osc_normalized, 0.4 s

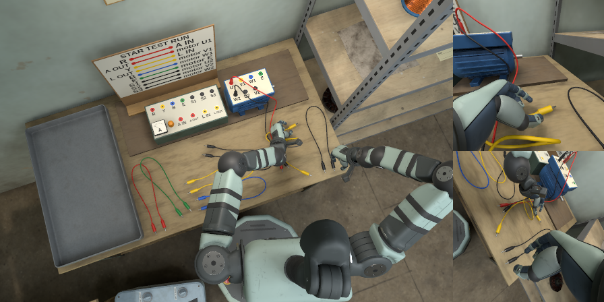R 383 -257 971, -29 -16 -94, 81 49 -33, 17, tips 13 19 104, 12 60 105, 6 36 62, -8 34 55. L 571 -106 851, 33 -63 -70, -88 -47 1, 17, tips 12 -19 105, 13 -60 105, 6 -37 63, -9 -34 56. Base. Camera 141 171 2268, 24 -1 -97, -6 -100 0

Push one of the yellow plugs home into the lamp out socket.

[0.000, 0.000, 0.000, 0.000, 0.000, 0.000, 0.58, 0.000, 0.000, 0.000, 0.000, 0.000, 0.000, 0.000, 0.000, 0.000, 0.000, 0.000, 0.000, 0.059, -0.083, -0.091, 0.003, -0.010, -0.024, 0.84, 0.003, -0.019, -0.003, 0.000, 0.023, 0.001, -0.006, 0.004, -0.001, 0.007, 0.000, 0.001, 0.000, 0.000, 0.000]
